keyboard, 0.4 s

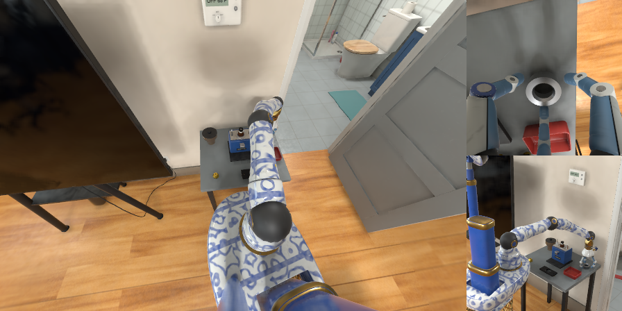R 232 792 702, 0 100 0, 84 0 -54, 74, tips 0 -45 147, 38 23 147, -39 22 147. Base. Camera 1477, 0 83 56, 100 0 0

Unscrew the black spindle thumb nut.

> a1 r21 e1 x13 thumb 0 10 0 index -7 -5 0 middle 8 -4 0
